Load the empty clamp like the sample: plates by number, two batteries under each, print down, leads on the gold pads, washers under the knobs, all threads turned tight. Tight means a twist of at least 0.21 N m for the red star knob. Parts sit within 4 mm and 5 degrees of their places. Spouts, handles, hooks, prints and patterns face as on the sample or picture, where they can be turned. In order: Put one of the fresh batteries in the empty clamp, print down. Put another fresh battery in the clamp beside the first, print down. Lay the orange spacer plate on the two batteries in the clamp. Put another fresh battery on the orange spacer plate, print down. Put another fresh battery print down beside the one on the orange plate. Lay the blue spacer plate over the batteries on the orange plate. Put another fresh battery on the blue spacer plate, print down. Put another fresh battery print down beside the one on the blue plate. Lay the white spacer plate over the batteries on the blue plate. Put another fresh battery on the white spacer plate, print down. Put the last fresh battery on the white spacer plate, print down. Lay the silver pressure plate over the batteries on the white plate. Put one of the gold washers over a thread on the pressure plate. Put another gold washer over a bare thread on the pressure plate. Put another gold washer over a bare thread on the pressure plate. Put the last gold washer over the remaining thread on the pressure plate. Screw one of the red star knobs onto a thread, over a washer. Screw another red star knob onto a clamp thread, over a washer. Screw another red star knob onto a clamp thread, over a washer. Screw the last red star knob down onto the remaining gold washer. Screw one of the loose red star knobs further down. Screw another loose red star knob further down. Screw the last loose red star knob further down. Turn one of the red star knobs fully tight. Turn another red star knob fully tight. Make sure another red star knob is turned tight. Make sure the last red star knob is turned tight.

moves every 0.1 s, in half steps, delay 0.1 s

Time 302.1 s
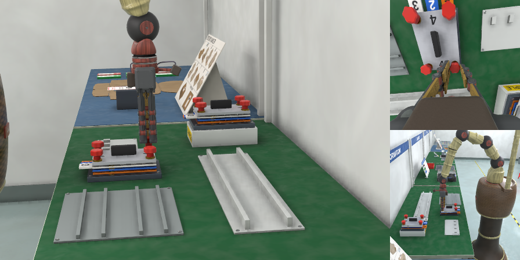C512 R470589670501600500494500600029e430424656

R498504498
hold
hold
R498502498500546500500
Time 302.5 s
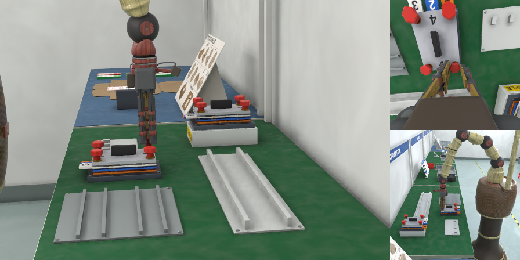C512 R470589669501600500494500600029e430424657

R498502498500592500500
R498502498500616500500
R498502498500618500500
R498502498500618500500
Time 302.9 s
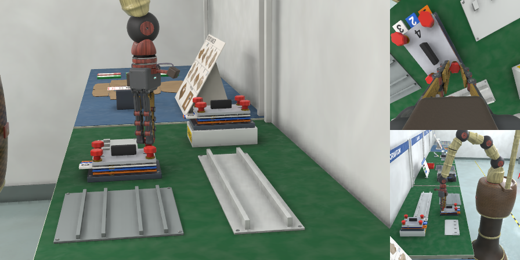C512 R470589669501600499543500590029e430424657

R498502498500618500500
R498502498500618500500
R498502498500618500500
R498502498500618500500
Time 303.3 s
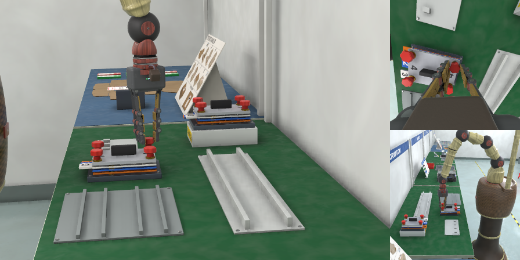C512 R470589669500600499596500529029e430425657

R498502498500618500500
R496502498500618500500
R496502500500618500500
R496502500500618500500
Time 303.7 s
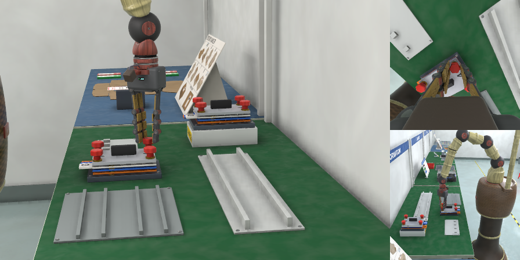C512 R470589669499600499586500450029e430425657

R496502500500618500500
R498502500502620500500
R498502500502620500500
R498502500500618500500
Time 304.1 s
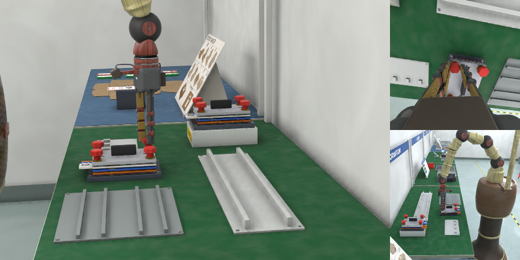C512 R470590669499600500521500402029e430425656

R498502500500618500500
R498502500500618500500
R498502500500618498500
R498502500500618498500
